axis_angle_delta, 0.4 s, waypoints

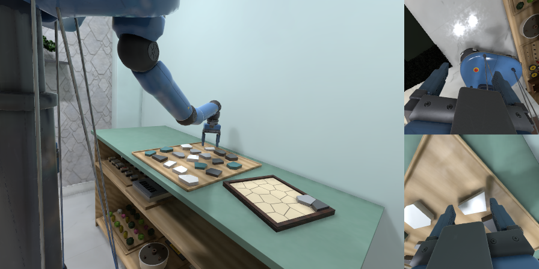R 619 -522 802, 0 -1 -100, 5 -100 1, 74. L 321 226 706, 0 0 -100, 0 -100 0, 94. Base. Camera -563 -367 1133, 97 -8 -23, -6 -99 11

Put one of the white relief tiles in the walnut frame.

right position: 0.2 0.1 0.0; rotation: 0.01 0.02 1.00 0.5
left position: 0.0 0.0 0.0
base: 0.0 0.0 0.0
